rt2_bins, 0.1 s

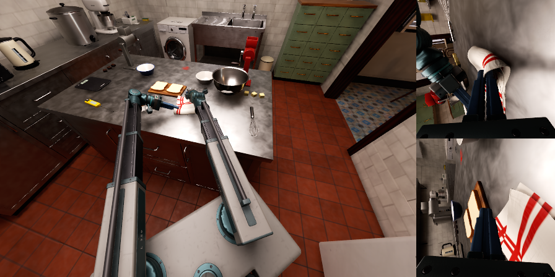R 838 -333 51, 90 -10 -42, -41 5 -91, 0. L 733 -209 42, -31 -84 -45, 16 42 -89, 2. Camera 28 -38 606, 54 -31 -78, -49 -87 0

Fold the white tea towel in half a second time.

0 136 133 126 127 130 139 255 128 128 128 128 128 128 254
